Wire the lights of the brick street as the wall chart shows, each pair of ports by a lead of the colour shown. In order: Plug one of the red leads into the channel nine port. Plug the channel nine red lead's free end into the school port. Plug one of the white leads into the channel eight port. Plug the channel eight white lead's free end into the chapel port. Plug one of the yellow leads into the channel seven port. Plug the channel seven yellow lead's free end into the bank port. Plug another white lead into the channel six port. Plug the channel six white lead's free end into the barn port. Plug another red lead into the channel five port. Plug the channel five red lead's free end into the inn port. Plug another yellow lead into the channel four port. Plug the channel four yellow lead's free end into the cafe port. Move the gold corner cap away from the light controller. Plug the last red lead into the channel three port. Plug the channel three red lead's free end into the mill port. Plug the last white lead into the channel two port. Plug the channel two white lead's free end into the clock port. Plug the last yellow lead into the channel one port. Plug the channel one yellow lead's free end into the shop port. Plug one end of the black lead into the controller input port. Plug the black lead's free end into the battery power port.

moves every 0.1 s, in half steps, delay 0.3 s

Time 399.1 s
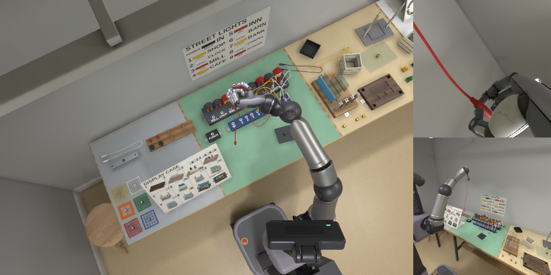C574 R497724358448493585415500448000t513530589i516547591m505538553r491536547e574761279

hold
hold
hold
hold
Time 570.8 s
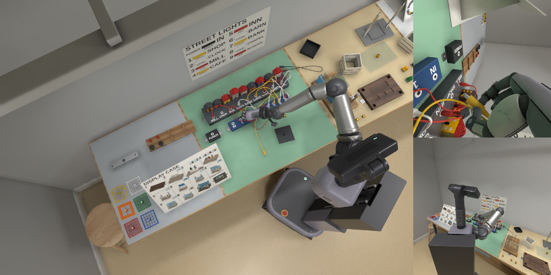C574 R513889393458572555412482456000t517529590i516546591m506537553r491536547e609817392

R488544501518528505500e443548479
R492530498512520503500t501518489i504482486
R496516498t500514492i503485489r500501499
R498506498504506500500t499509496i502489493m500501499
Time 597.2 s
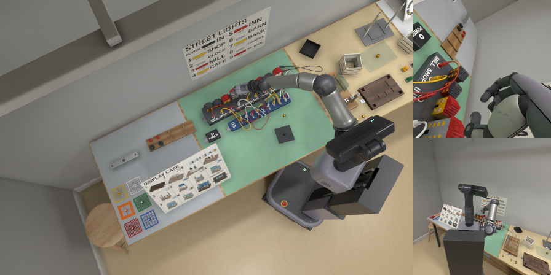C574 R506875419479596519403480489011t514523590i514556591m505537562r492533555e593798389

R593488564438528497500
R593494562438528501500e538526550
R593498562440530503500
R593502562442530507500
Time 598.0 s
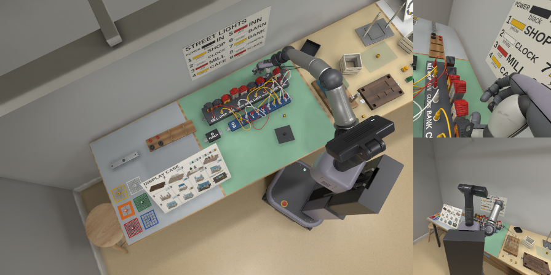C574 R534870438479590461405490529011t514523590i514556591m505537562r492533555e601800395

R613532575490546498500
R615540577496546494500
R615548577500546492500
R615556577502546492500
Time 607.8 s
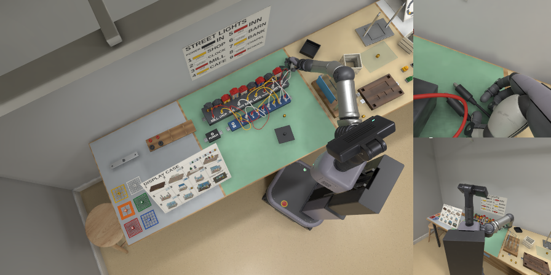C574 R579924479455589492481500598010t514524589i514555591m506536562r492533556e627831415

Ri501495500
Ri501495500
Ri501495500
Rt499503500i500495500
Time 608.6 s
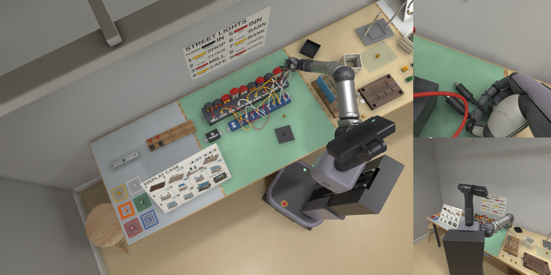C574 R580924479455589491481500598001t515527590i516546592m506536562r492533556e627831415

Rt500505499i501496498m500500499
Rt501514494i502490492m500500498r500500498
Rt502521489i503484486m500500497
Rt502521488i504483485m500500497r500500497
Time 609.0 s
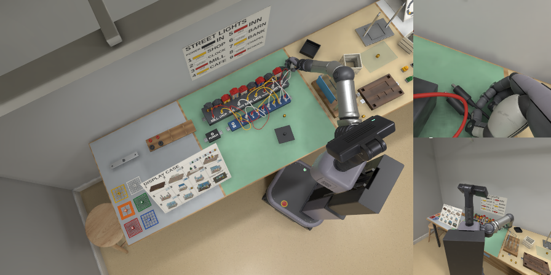C574 R580924479455589491481500598000t515526589i517541591m506536562r492533556e627832415

Rt502518491i503485488m500500497
Rt502519489i504484486m500500497r500500498
R500498498t502520488i504483485r500500498
R500494500m500500497r500500498
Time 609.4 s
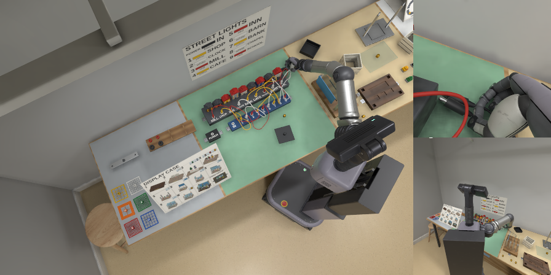C574 R580924479455589491481500598000t516531588i517539589m506537559r492533553e627832415

R500486500r500500498
R500476498m500500498r500500498
R498472496t502516491i503486488m500500498r500500498
R498474496t501512494i502489492m500500498r500501498
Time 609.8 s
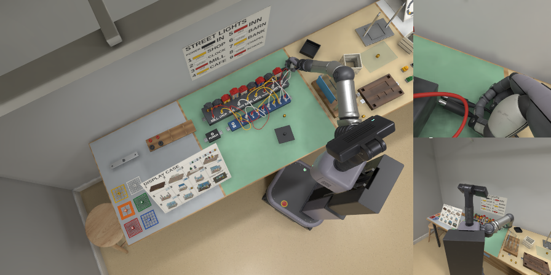C574 R580924479455589491481500598000t515532589i517539590m506537556r492533551e627831415

Rt501510496i502491494r500501498
R500492498m500501499
Rr500501499
hold
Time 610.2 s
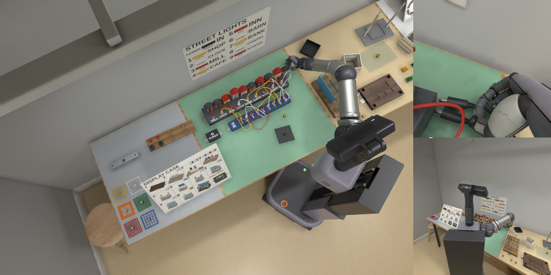C574 R580920479455589491481500598000t515532589i517539590m506537553r492534548e628829414

Rr500501500
Rr500501500
R498496500
R494496504500498500500
R491498514502494502500e476510501
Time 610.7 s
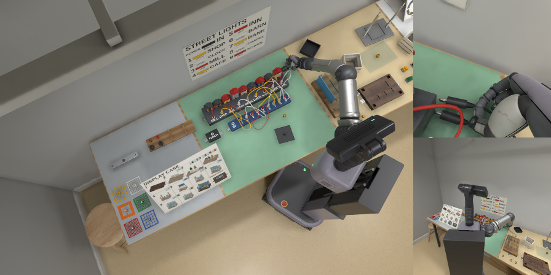C574 R580920479455589491481500598000t514532590i517539591m506538553r492535547e628828414

R483498525500486502500e454524502
R478500533500482504500e438540503
R476504533498480504500
R479510527498482504500
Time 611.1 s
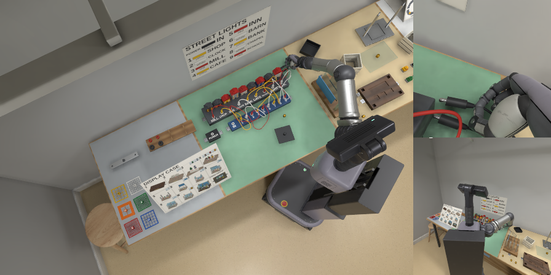C574 R579919481455589491479499598000t514532590i517539591m506538553r492536547e627828414

R485516515
R496520508
R500518502
R502512500
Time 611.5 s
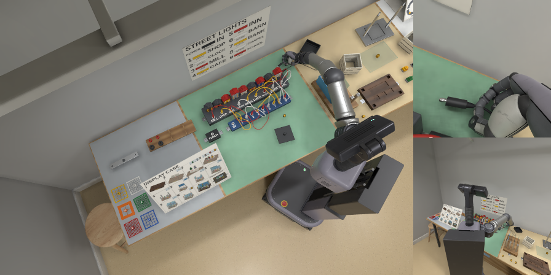C574 R575921486454588485469500595000t514532590i517539591m506538553r492536547e617835414

R502506500
hold
hold
hold
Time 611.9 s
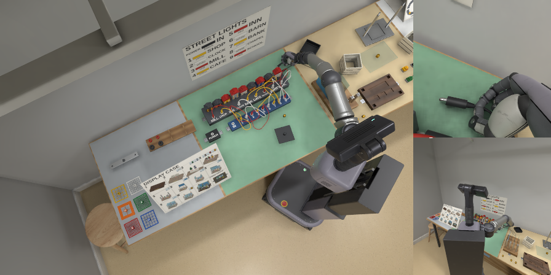C574 R575924487454587484468500595000t514532590i517539591m506538553r492536547e615841414

hold
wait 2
R502500498
hold
hold
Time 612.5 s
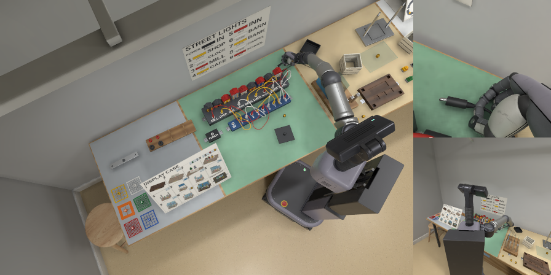C574 R575924487454587485468500595000t514532590i517539591m506538553r492536547e615842414

Rt501511494i502490492
Rt501508495i501494494m500500501r500500501
Rt501500499i500504499m500498503r500499504
Rt500493501i498514501m499500506r500500506
Rt500490503i498516502m499499508r500498507
Rt499489503i497515501
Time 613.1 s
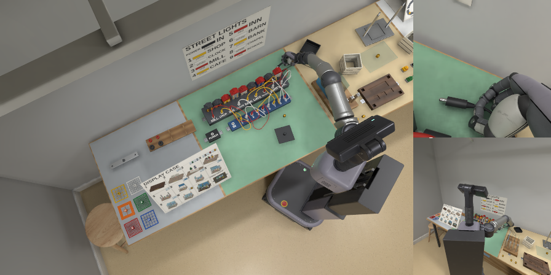C574 R575924487454587485468500595000t515532590i517539590m506538553r492536547e616842414

Rt499491502i498508501m500500504
Ri499502500
Rt499495500
Rt500504499i501496499m500500499
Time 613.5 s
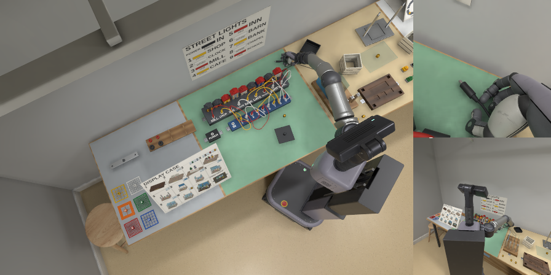C574 R575924487454587485468500595007t515526590i515554591m505536561r492534554e616842414

Rt501511496i502490496m500500497r500500498
R498496496t501518492i503485492
R498492498t499498501i499503502m500500499r500500499
R500482498m500500502r500500502
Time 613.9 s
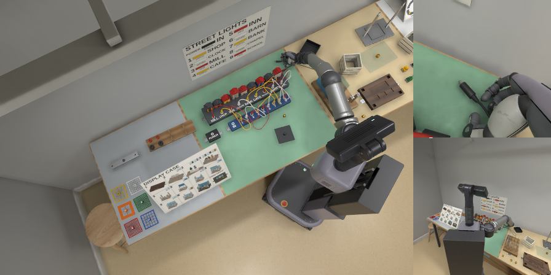C574 R575924487454587485468500595012t515522590i514556591m505536562r492534555e616842414

R502476498500502502500t499488505i498511505
R502468498498506508500t499495502i499504501
R504464500495512514500t500499500m500500501
R504466500495514518500i500499500
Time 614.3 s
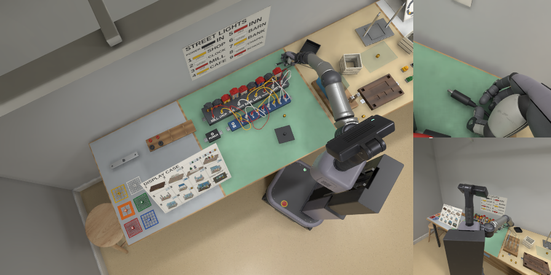C574 R575923487454587484468500595004t515528589i515552591m505536560r492534554e616841414

R504472500495514518500
R502482500
hold
R500494498
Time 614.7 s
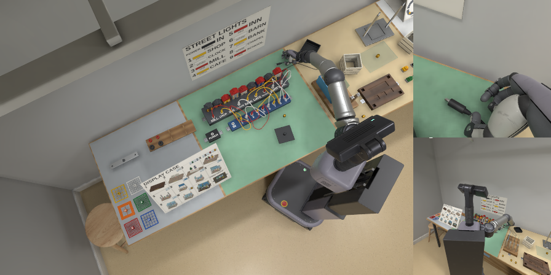C574 R575918488448584485473500596011t514523590i514557592m505536562r492534556e618837415

hold
hold
hold
R494504494
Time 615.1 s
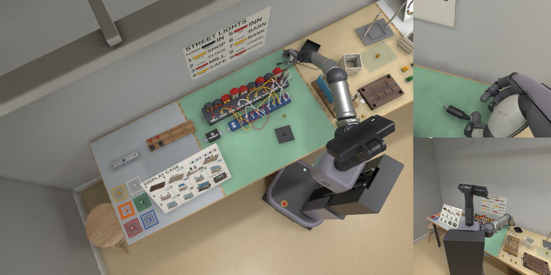C574 R576916488443581486477500597011t514523590i514556592m505536562r492534556e620835415

R486510491500498502500
R475520487
R469528485500496502500
R471534485
R477532487
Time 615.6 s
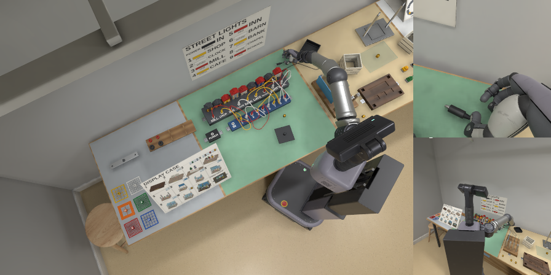C574 R575916488443581486477500597011t514523590i514556592m505536562r492534556e620836415

R484526491
R490516496
R496508496
R498506496
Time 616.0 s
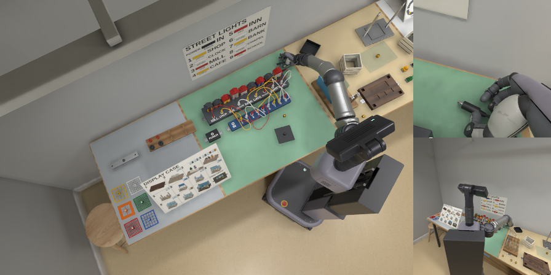C574 R571921485443581485475500597011t514523590i514556592m505536562r492534556e618840415

R498506496500498500500
Rt500503500i500495499
Rt500504500i501495500
Ri501495500
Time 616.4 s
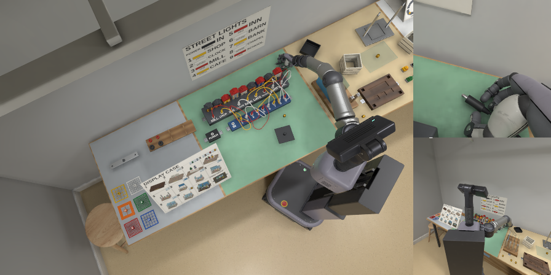C574 R569923485443581485475500597010t514523590i514556592m505536562r492534556e617842415

Rt500503500i501495500
Ri500495500
Rt500502500i500495500
Rt500502499i500496498
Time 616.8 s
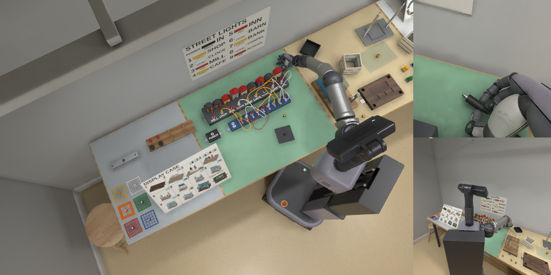C574 R569924485443581486474499597006t514526590i515552592m505536562r492534555e617842415

Rt501511494i502488492m500500498r500500498
Rt503519488i505481486m500500497
Rt503521487i504480485r500500497
R498502496i502481486m500500497
